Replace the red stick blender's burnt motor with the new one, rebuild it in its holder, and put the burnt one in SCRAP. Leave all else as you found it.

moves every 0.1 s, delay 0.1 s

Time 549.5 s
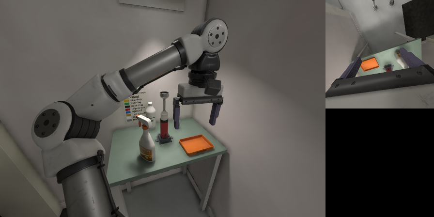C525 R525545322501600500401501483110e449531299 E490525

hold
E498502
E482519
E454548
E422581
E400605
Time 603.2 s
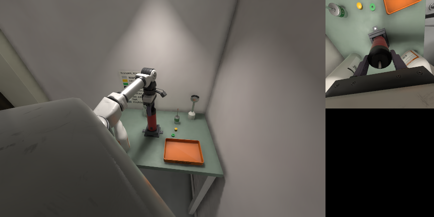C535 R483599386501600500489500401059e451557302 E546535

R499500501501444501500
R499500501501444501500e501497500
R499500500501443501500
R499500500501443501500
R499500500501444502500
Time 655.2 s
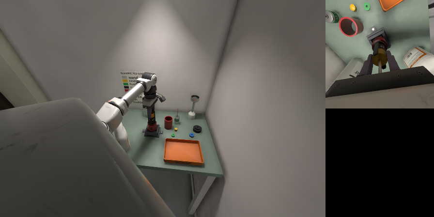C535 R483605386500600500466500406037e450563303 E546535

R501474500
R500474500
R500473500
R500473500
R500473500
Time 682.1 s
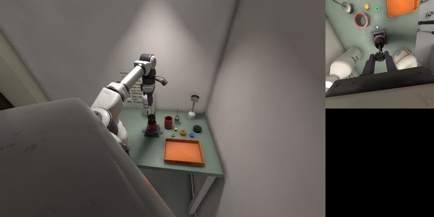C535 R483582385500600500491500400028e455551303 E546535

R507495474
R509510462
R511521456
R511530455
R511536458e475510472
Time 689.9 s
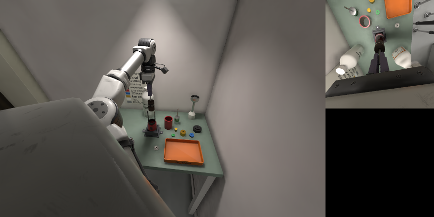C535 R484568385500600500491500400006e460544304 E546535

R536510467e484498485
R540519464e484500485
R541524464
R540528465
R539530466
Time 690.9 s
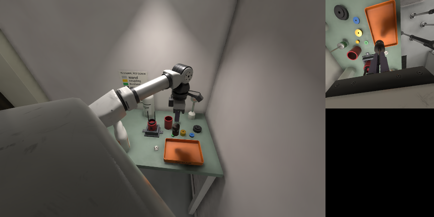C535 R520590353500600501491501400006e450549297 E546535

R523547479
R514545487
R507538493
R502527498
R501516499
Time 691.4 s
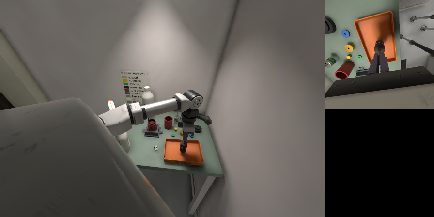C535 R530612344500600500491500400006e450557301 E546535

R500507500
hold
hold
R499501500
hold
hold
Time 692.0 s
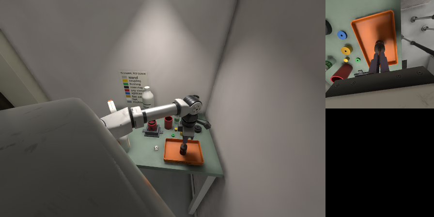C535 R530617344500600500491500400006e449559301 E546535

R500502500
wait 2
R500502501499500500523
hold
R500502500500500500500
hold
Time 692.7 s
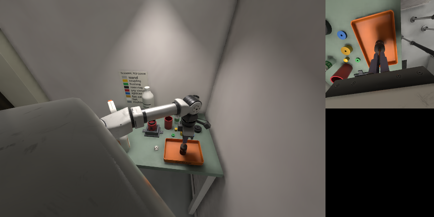C535 R530617344500600500491500400006e450559302 E546535

hold
hold
hold
hold
R500487500
R500473501
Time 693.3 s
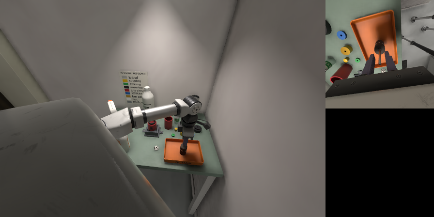C535 R530617344500600500491500400029e449559301 E546535

R500462502
R500461506
R499468519
R499477534
R499486546
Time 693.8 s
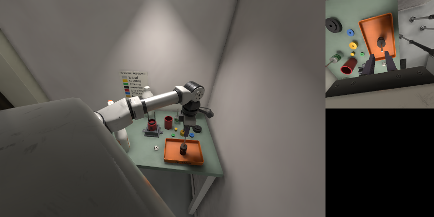C535 R530601347500600500491500400029e452552301 E546535

R499491551
R498495554
R498498555
R498500555
R499502555
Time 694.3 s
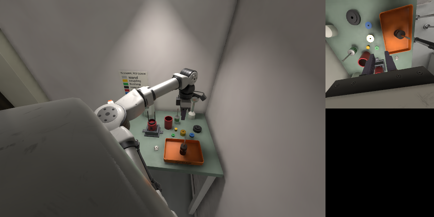C535 R529596372500600499491499400029e464552311 E546535

R498505555
R498508555
R498512554
R499514550
R499517538502500501500
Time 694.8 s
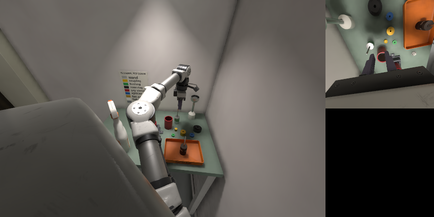C535 R528599399501600499491499400029e484557323 E546535

R499518524
R499513511
hold
hold
hold
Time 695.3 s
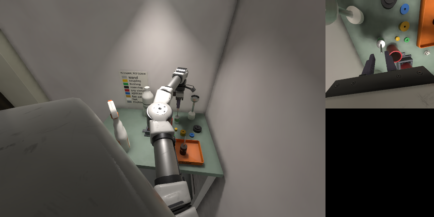C535 R528606410500600500491500400029e496561327 E546535

R501508498
R501517496
R501524496
R501524498
R500521500
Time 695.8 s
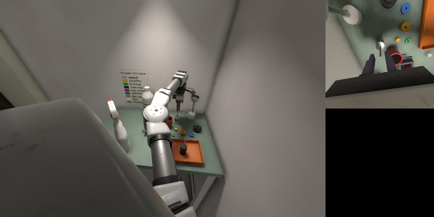C535 R528611409500600500491500400029e493563327 E546535

R500515500
R500508500
R500503500
hold
hold
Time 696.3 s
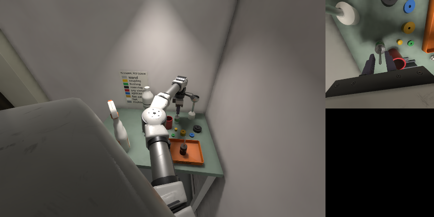C535 R528618409500600500491500400029e491566327 E546535

R500500500500500500472
hold
hold
hold
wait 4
R500486500
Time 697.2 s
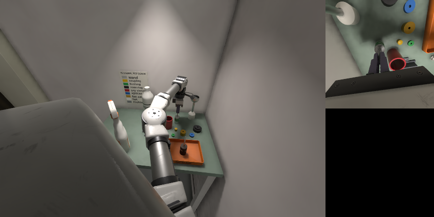C535 R529618409500600500491500400005e491566327 E546535

R499470500
R496453498
R491445495
R485442492
R480445489
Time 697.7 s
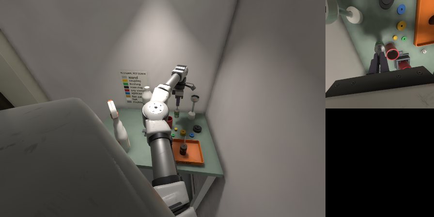C535 R526599408500600500491500400005e493559326 E546535

R473450486
R468454483
R461460480
R458465478
R454472477
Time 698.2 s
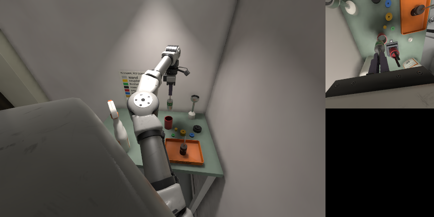C535 R510575400500600501491501400005e485546319 E546535

R452478475499500500500
R451486475e462497478
R453493476e462504479
R464503482
R477510488
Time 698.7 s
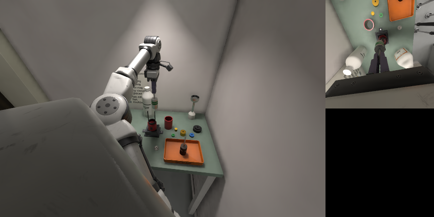C535 R486567388500600501491501400005e466543308 E546535

R491509495e490500492
hold
hold
R500499500
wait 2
R500502499
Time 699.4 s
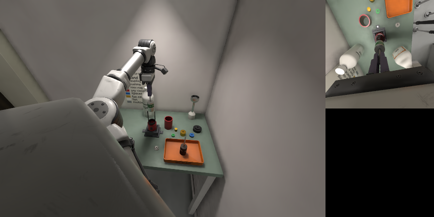C535 R483570386500600500491500400005e460544304 E546535

R500505499
R499507500
R499506500
hold
R500501500
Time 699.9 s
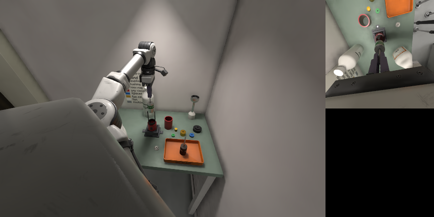C535 R482572386500600500491500400005e459545304 E546535

hold
hold
R500511500
R500523500
R500533500
R500534500
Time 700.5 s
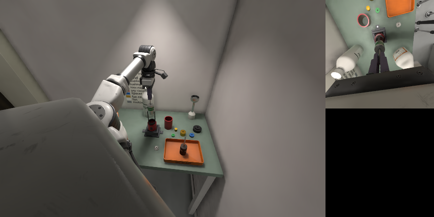C535 R482577386500600500491500400005e457547304 E546535

R500532499
R500526500
R500518500
R500512500
hold
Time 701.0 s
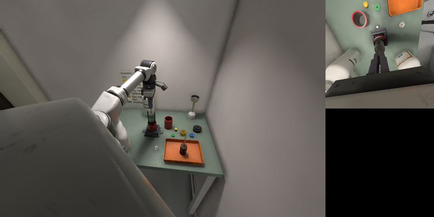C535 R483591386500600500491500400005e453554303 E546535

hold
R500499500
hold
R500500500
R500504500
R500508500
R500510500
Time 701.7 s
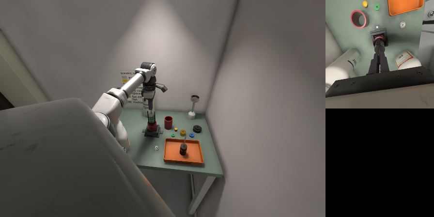C535 R483593386500600500491500400005e452555303 E546535

R500509500
R500506500
hold
hold
R500503500499500500523
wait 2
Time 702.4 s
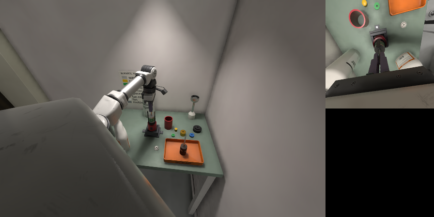C535 R483596386500600500491500400005e451556303 E546535

hold
hold
hold
R500499500
hold
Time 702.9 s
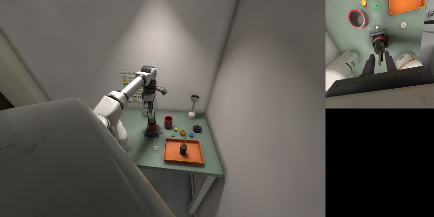C535 R483597386500600500491500400028e451557303 E546535

hold
hold
R500486500500500500519
R500472500
R501464496
R503466489
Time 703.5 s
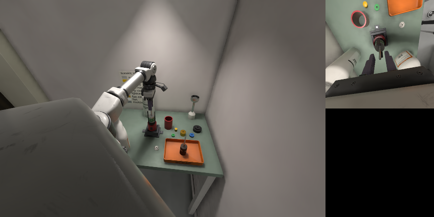C535 R483590386500600500491500400028e453554303 E546535

R506476473
R510488459
R511505451
R512519452500500499500
R510534458
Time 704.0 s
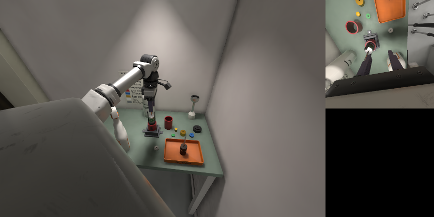C535 R486583369499600500491500400047e446549294 E546535

R508544465
R506551473
R505554479
R504555485
R503556490
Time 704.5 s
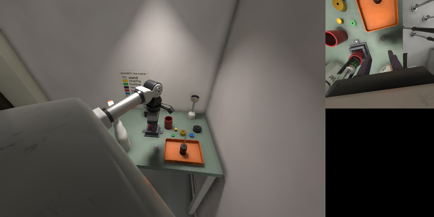C535 R490607354500600500491500400047e436559283 E546535

R502556493
R501554496
R500544498
R500532499
R500517499
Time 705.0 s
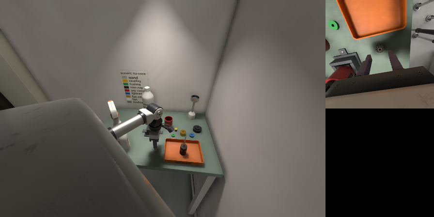C535 R491632351500600500491500400047e432572282 E546535

hold
R500500500
hold
R500501500
R500510500
R500519500
R500521500
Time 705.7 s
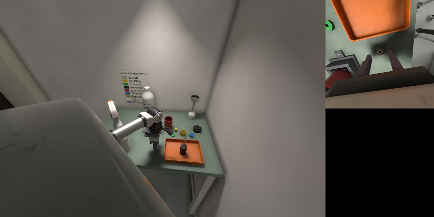C535 R491636351500600500491500400047e432575282 E546535

R500517500
R500510500
hold
hold
R500500500500500500476
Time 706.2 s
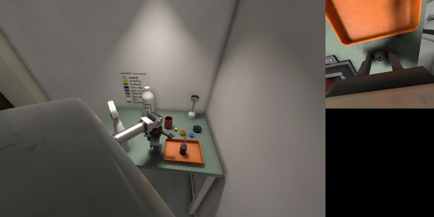C535 R491643351500600500491500400047e432578282 E546535

hold
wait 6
R500500500500500500494
hold
hold
R500489500500500500492
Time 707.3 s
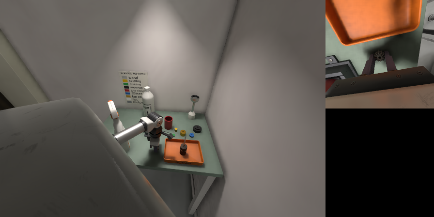C535 R491643351500600500491500400028e432578282 E546535

R500477500
R500469500
R500467501
R500462502
R500457503
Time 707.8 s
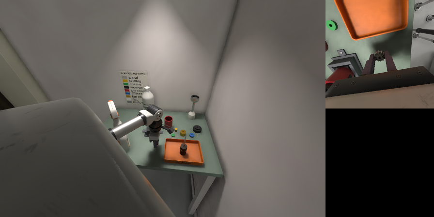C535 R490631352500600500491500400028e432572281 E546535

R499452505
R498449508
R497449512
R497450516
R495452520
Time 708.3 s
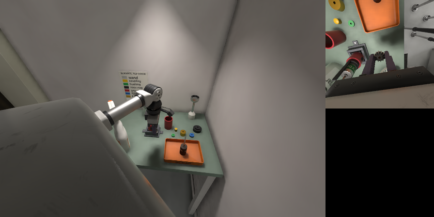C535 R490606355500600500491500400028e435560283 E546535

R494453524
R493457528
R492460533
R491467538
R490474542
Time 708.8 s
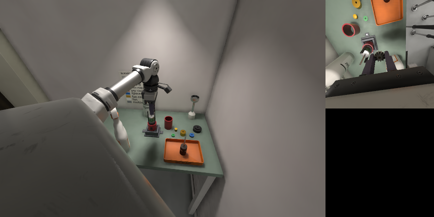C535 R486583369501600500491500400028e444550291 E546535

R490490540
R491504534
R494516522
R497520512
R498514504
